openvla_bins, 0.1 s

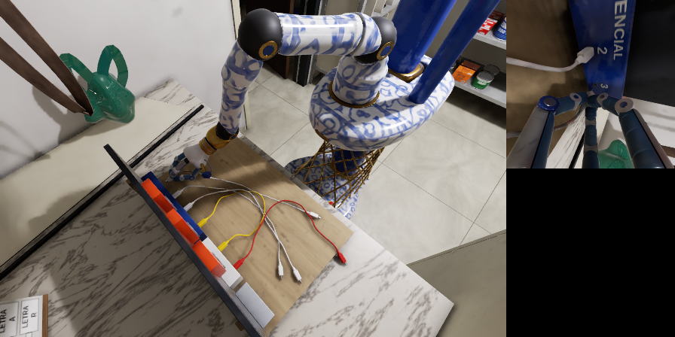R -275 25 828, -77 61 21, -62 -62 -48, 4, tips 0 -14 145, 3 1 142, -12 7 146. Base. Camera 772, -6 -52 -85

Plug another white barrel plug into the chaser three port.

128 128 128 128 128 128 0 128 128 128 128 128 128 128 128 128 128 128 128
